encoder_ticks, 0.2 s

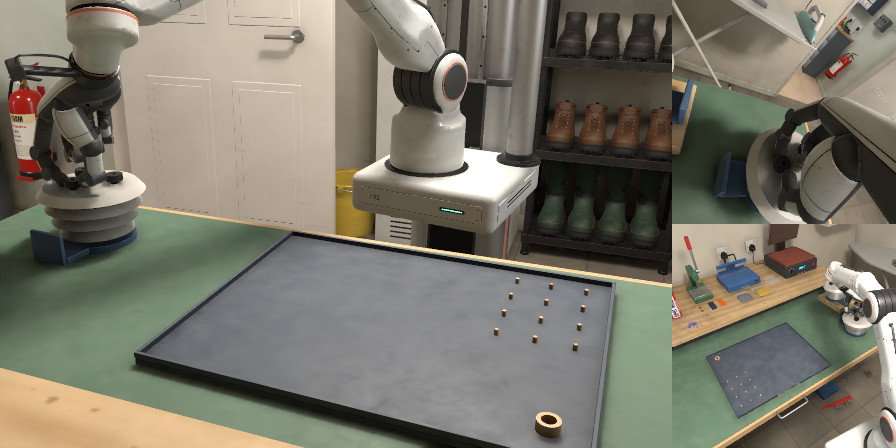R joints 17 41 66 -66 95 74, 668 -320 926, -2 1 -100, -35 -94 0, 1, tips 13 50 155, 38 81 157, 9 62 98, -14 58 89, -30 58 80. Torso joints 440. Base. Camera 1359 528 1263, -81 -46 -36, -50 87 0
2236,2515,2801,1295,3130,2891,1,13,50,155,38,81,157,9,62,98,-14,58,89,-30,58,80,440,0,0,2048

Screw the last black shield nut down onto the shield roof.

2236,2514,2802,1295,3129,2892,0,21,51,153,31,78,154,9,62,98,-14,58,88,-30,58,79,440,0,0,2048
